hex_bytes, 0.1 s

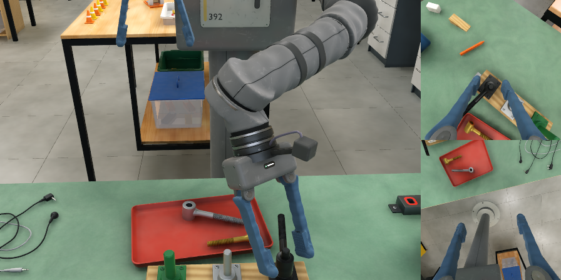R -114 261 852, 0 100 0, -100 0 4, 124. L 104 467 461, 27 86 -43, -85 0 -53, 52. Camera 1412, -1 50 86, 100 1 0

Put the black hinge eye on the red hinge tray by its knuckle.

800800800800800800000800800800800800800E65
